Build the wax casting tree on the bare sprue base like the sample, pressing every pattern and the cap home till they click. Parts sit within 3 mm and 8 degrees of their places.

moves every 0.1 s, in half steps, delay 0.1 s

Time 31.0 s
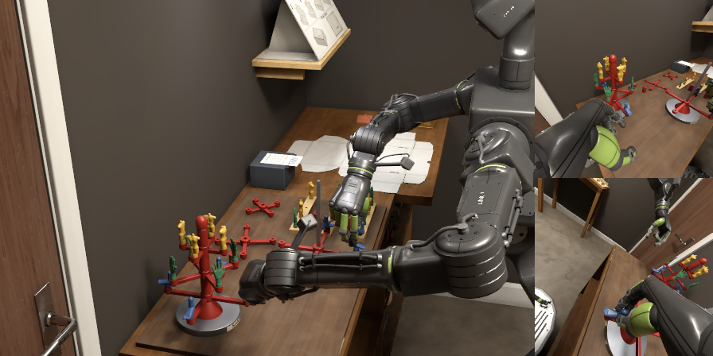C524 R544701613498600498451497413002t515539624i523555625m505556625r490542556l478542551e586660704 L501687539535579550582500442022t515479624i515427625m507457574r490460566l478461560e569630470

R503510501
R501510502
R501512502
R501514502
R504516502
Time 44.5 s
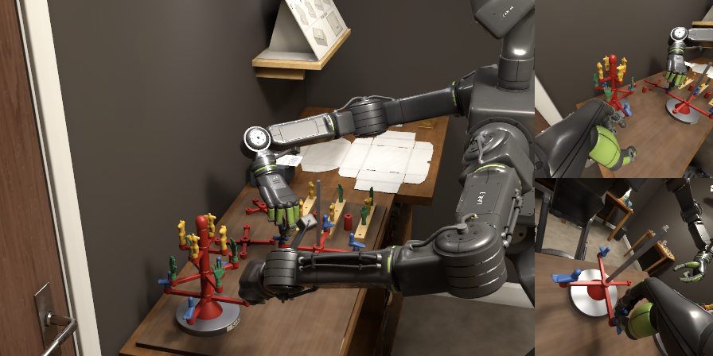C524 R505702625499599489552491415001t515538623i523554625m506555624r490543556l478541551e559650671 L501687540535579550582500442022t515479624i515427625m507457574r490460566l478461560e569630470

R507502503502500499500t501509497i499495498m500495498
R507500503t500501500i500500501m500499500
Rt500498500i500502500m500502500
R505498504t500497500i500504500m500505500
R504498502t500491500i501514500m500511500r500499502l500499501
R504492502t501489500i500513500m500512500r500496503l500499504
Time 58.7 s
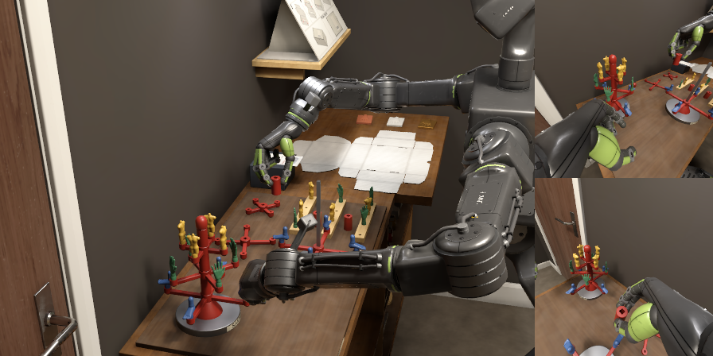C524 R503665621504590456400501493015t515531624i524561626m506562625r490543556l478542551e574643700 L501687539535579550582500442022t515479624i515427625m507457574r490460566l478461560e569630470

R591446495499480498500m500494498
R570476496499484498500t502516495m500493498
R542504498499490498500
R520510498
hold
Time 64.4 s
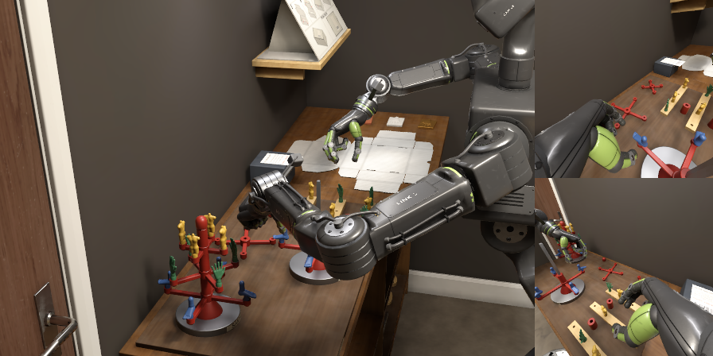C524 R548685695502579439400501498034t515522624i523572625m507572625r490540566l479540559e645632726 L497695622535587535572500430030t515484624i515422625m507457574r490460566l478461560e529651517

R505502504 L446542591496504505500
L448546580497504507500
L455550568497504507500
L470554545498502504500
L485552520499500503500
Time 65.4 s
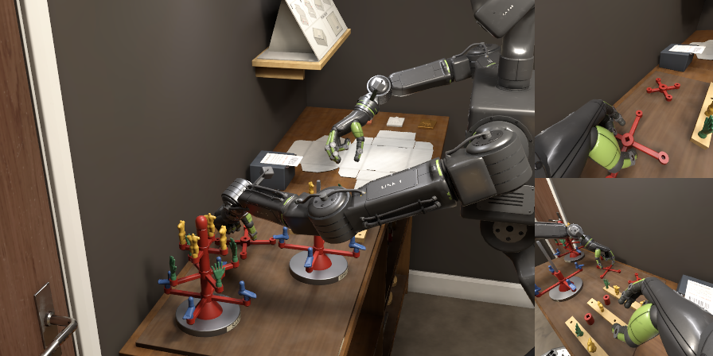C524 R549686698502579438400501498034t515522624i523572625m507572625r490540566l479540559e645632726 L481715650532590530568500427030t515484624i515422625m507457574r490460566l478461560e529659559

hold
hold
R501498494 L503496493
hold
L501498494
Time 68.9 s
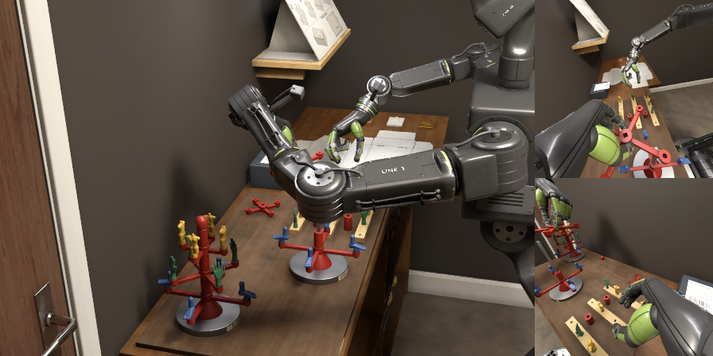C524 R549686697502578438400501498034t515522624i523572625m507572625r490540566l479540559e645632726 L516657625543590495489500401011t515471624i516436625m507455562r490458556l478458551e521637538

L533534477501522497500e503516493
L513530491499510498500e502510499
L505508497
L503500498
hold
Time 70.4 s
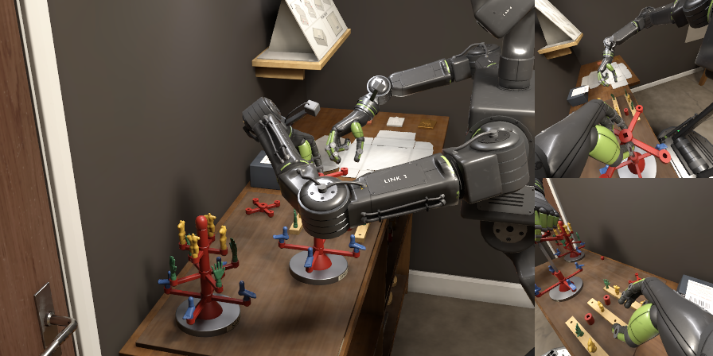C524 R549686697502579438400501498034t515522624i523572625m507572625r490540566l479540559e645632726 L525664618541590488473500404011t515471624i516436625m507455562r490458556l478458551e522641534

L503504498
hold
hold
L501498497
hold
L502522496
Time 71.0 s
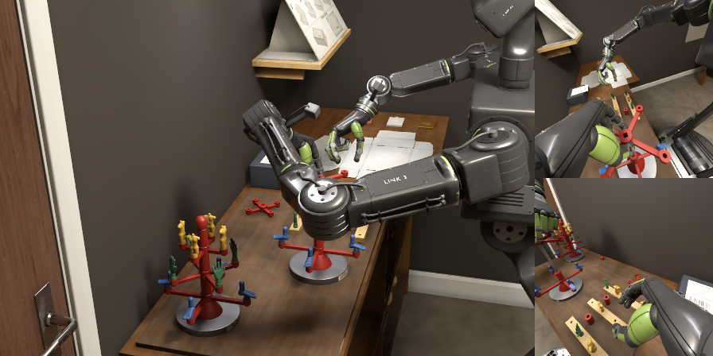C524 R549686697502579438400501498034t515522624i523572625m507572625r490540566l479540559e645632726 L525665618541590488473500404011t515471624i516436625m507455562r490458556l478458551e522642533

L502568496
L501594497
L501594497
L502584496e510534500
L502572496e508526502
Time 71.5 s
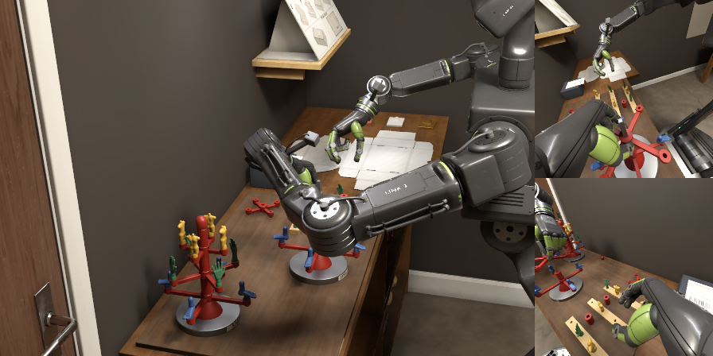C524 R549686697502579438400501498034t515522624i523572625m507572625r490540566l479540559e645632726 L525683618542590488473500404011t515471624i516436625m507455562r490458556l478458551e525651533

L502552496
L502526496
L502508496
hold
Lt503486496r500499499
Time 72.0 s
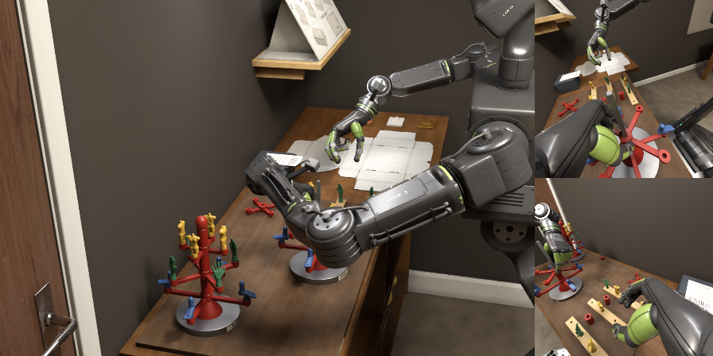C524 R549686697502579438400501498034t515522624i523572625m507572625r490540566l479540559e645632726 L525695618542590489473500404010t515471624i516436625m507455562r490458556l478458551e527656532

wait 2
R501494497 Lt501493498i500508498
R501492497503500501500 L501498497t499500500i500501500
R501490497 L501496497t500502500i500498500
R501490497503498501500 L501492497t500504500i501496500
R500486500504498499500 L502472499t500507500i500494500m500501503r500502502l500501501
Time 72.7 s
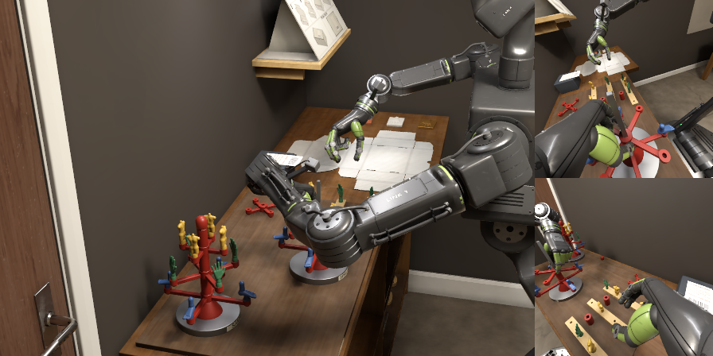C524 R549685697502579439400501498034t515522624i523572625m507572625r490540566l479540559e645631726 L525695618542590488473500404013t515472624i516434625m507455562r490457556l478458551e527656532

R497486499510496500500 L494452495500498500500i500494500m500501506r500501504l500500503
R494500502524486503500 L463448472498482497500i499496500r500503505l500501504
R489520502539476504500 L434454443498466494500m499500506r500501506
R486534500548472506500 L433468410500456493500t500501501m499500506r500500504l501502504
R487540499550470509500 L447480388502452492500m500501505r500499503e532486388
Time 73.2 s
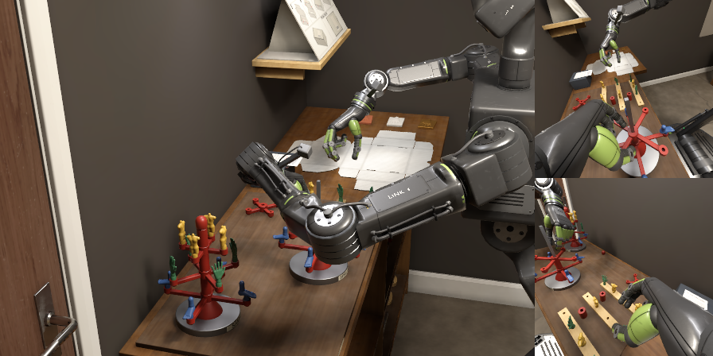C524 R548687699506589455401501487034t515522624i523572625m507572625r490540566l479540559e642633726 L517684612545589493486499401022t515479624i515427625m507456569r490460561l478459555e526651526

R493546497548470513500 L462488375503448491500r500500502l501501503e547486378
R498548497545472515500 L472492376502448492500r500500502e561484380
R501548497532480512500 L477496375502448492500r500500502e569480389
R502540499517490507500 L480498376503448491500l500500501e578476398
R502524499508496504500 L483504373504450492500e583470409
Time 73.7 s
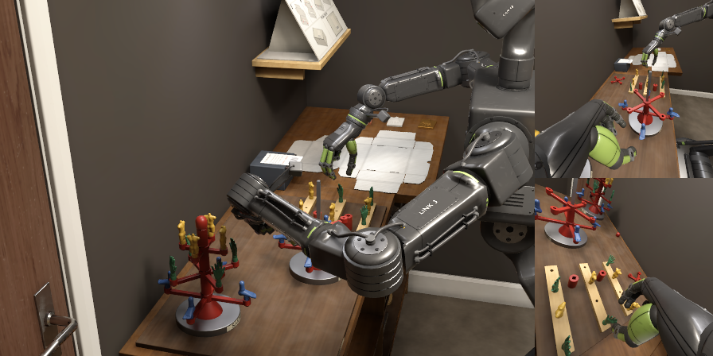C524 R545700701502600496407501463034t515522624i523572625m507572625r490540566l479540559e638637726 L506681580549585519535500406023t515480625i515427625m507457574r490460565l479461559e541647494

L484506375504450492500e585458419
L487510375505452494500
L493514384505456494500
L494518407504464495500
L496520437503474498500
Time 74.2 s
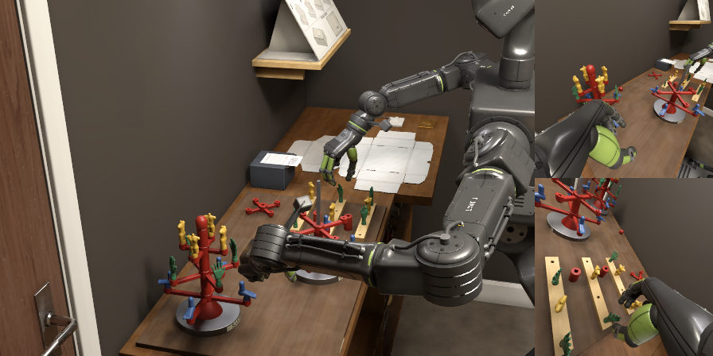C524 R545703700500600500408500461034t515522624i523572625m507572625r490540566l479540559e638638726 L502684547540580545574500433023t515480625i515427625m507457574r490459566l478461560e564635472

L498514470502486499500
hold
L503498501
hold
hold
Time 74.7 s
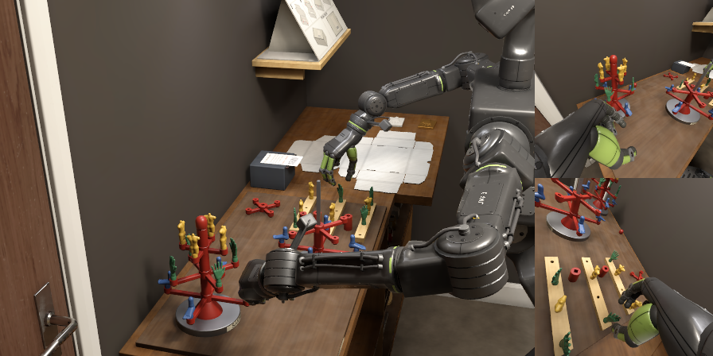C524 R545703701501600499408500461034t515522624i523572625m507572625r490540566l479540559e638638726 L500687539536579551582500442023t515480625i515427625m507457574r490459566l478461560e569631470

hold
R503498501 L502498503
L503498505
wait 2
R503498501
hold
R503510501t500504500i500496500m500495500
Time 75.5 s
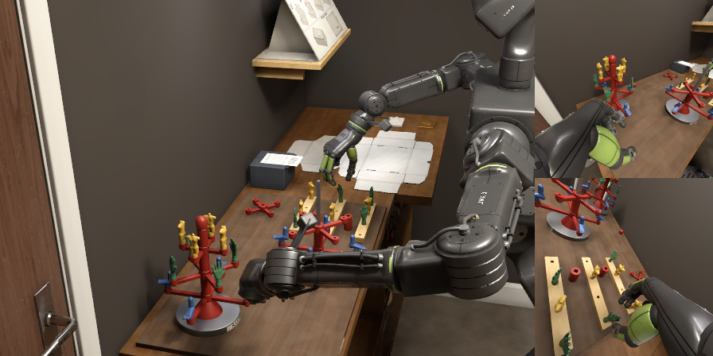C524 R545703701500600499408500461034t515522624i523572625m507572625r490540566l479540559e638638726 L501687540536579550582500442023t515480625i515427625m507457574r490459566l478461560e569631470

R502528503501498502500
R502536503t500504500i500496500m500495500
R503528501t500504500i500496500m500495500
R502514499i500496500m500495500
R502504499t500503500i500496500m500495500
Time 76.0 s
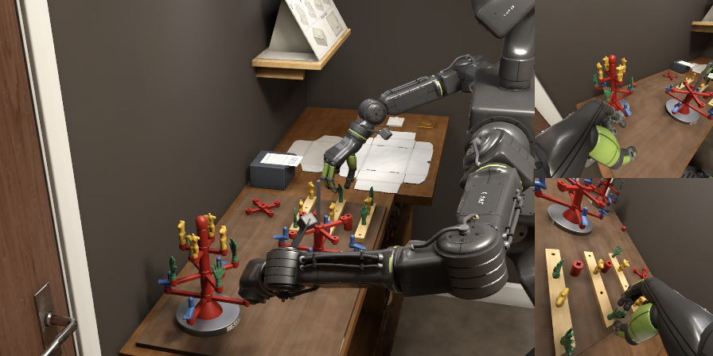C524 R545710701500600500408500461024t515527624i523567625m507566625r490540566l479540559e637640726 L501687540536579550582500442023t515480625i515427625m507457574r490459566l478461560e569631470

Rt500504500i500496500m500495500
Ri500496500m500495500
Rt500504500i500496500m500495500
Rt500504500i500496500m500495500
Rt500504500i500495500m500495500
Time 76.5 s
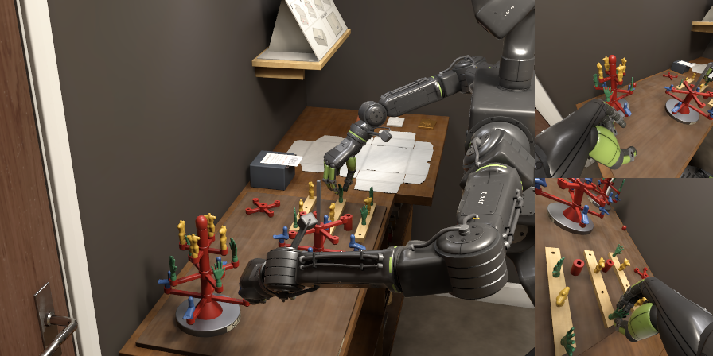C524 R545711701500600500408500461011t515532624i523560625m507557625r490540566l479540559e637640726 L501687540536579550582500442023t515480625i515427625m507457574r490459566l478461560e569631470

Rt499504500i500495500m500495500
Rt499504500i500495500m500496500
Rt500503499i500499499m499498499
Rt501512496i499496498m499495497r500500498l500500499
Rt502519493i498493497m499492495r500500497l500500497
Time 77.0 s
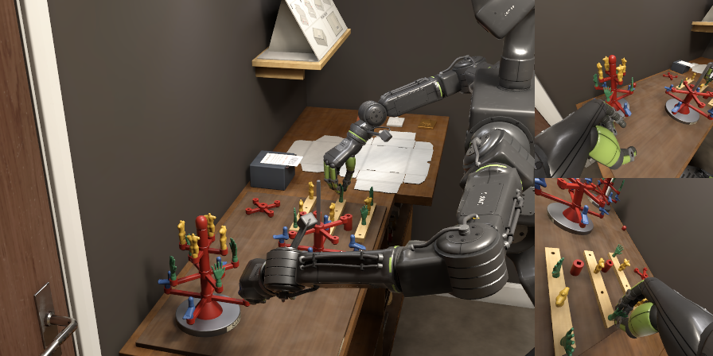C524 R545711701500600500408500461004t515535625i524555626m507553626r490540566l479540559e637640726 L501687540536579550582500442023t515480625i515427625m507457574r490459566l478461560e569631470

Rt502521491i498491496m499490494
R502484499500498500500i498490496r500500497l501500498
R501460497500494500500t502520492m499490495r500500497l501501498
R492436481500480500500l501501498
R479420452500460500500r500500497l500500498
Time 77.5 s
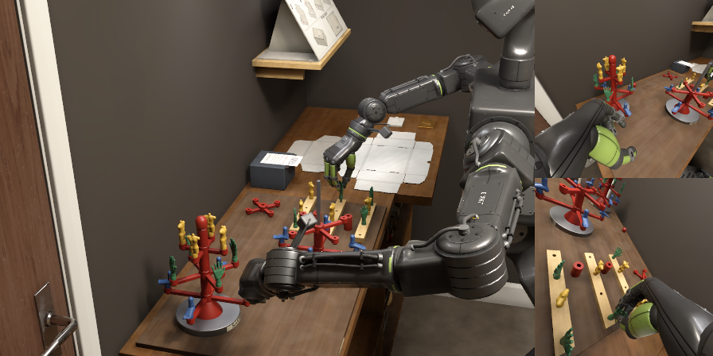C524 R545707701500600500409500459001t515538624i523555625m505552625r490540562l479540556e637639726 L501687540536579550582500442023t515480625i515427625m507457574r490459566l478461560e569631470

R468418425500444500500l500500498e437508500
R463430411499436498500r500500497l500500498
R457442403499432498500
R459454402500432500500r499501498l500501498
R459460402500432500500
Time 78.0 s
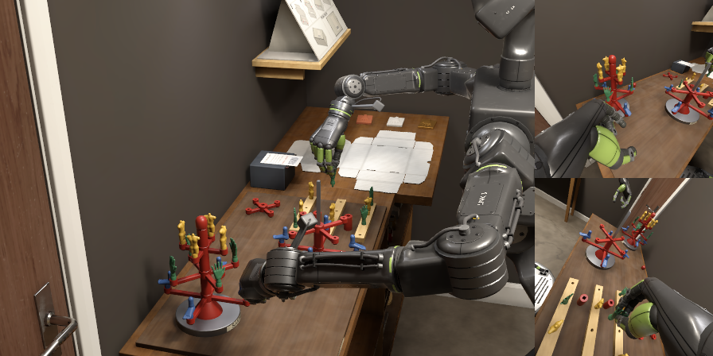C524 R535687678500600500448500415001t515538624i523555625m505552625r491540558l479540552e612644723 L501687540536579550582500442023t515480625i515427625m507457574r490459566l478461560e569631470

R459464402500432500500
R460468399500432500500r500502499e375498438
R458474397500434500500e374490424
R456478394500434500500e379486409
R457484391500434500500
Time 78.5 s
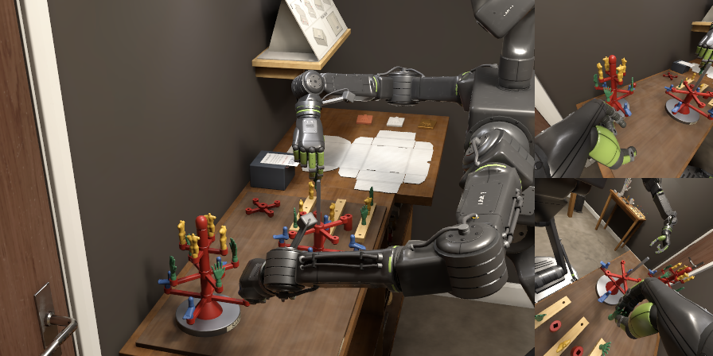C524 R524679653500600500504500400001t515538624i523555625m505552625r490542556l479541551e584644709 L501687540536579550582500442023t515480625i515427625m507457574r490459566l478461560e569631470

R465496410500444500500
R480516443500462500500
R493520476498480501500
R501510494498492501500
hold
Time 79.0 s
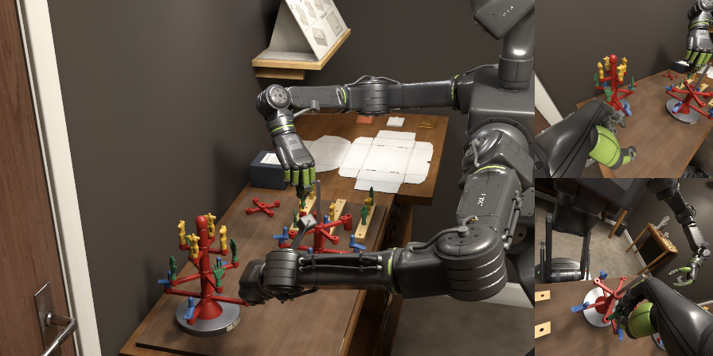C524 R515680633501600500546499411001t515538624i523555625m505552625r490542556l479541551e565643688 L501687539536579551582500442023t515480625i515427625m507457574r490459566l478461560e569631470

hold
hold
R503498501499492503500
R506502501499478506500
R506504501499478506500
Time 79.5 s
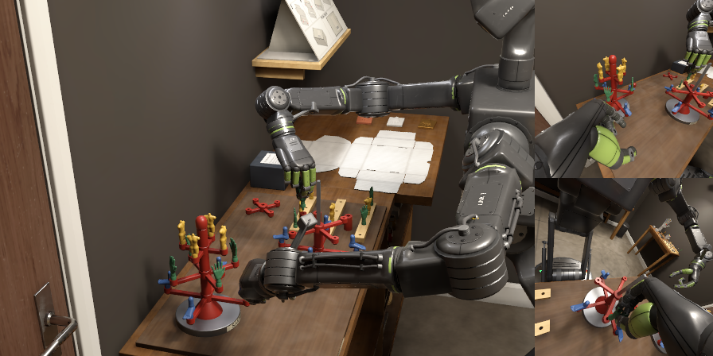C524 R516680633500600500549500413001t515538624i523555625m505552625r490542556l479541551e564643687 L501687539536579550582500442023t515480625i515427625m507457574r490459566l478461560e569631470

R504504499499488503500
R504504502
R504508502
R502510503
R503508501
